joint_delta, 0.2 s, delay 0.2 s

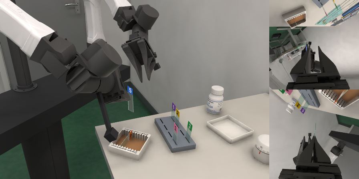R joints 24 20 107 10 33 -72, 438 2 150, -1 92 -40, -86 -21 -46, 0. L joints 16 -4 132 -6 51 -47, 431 110 173, 46 -78 -41, 87 31 39, 22. Camera 760 -473 457, -48 76 -44, 84 54 1

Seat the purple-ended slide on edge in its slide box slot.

R521541390685616487500 L464576404606556563500
